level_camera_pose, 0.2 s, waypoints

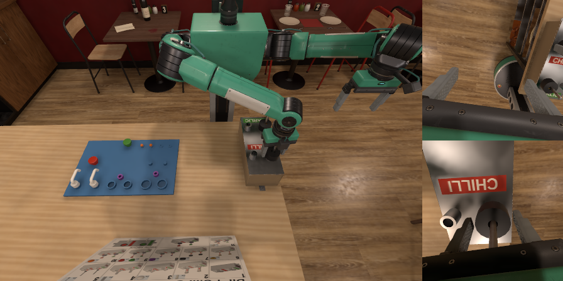R 231 622 429, 0 100 0, 99 0 14, 66. L 467 441 483, 0 100 0, -100 0 0, 110. Base. Camera 758, -1 79 62, 100 1 0
R558655357500600500599500514066 L617610371500600500400500500110 B500500500

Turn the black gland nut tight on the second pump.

R558656357500600500580500560066
